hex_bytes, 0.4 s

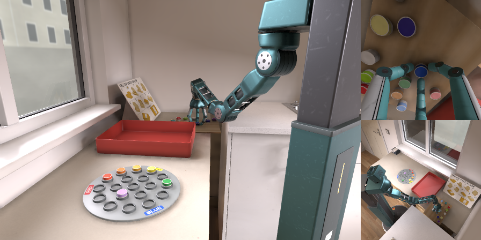R 99 390 1316, 0 100 0, -10 0 -99, 37, tips 0 -27 152, 23 13 153, -23 13 152. Base. Camera 1239, 0 27 96, 100 1 0

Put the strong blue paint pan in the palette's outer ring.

800800804800800800D4480081A7F77E37F88048367E0801800800800
